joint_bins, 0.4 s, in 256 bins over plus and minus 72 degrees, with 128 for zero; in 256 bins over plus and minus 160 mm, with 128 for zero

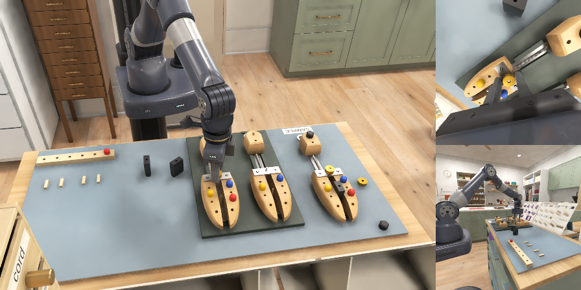R joints -8 52 62 0 66 126, 619 77 78, 0 0 -100, -88 47 0, 32. Torso joints 541. Base. Camera 1285 -153 766, -72 25 -64, 32 95 1

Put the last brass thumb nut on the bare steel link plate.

128 127 127 128 131 128 92 128 128 128 128
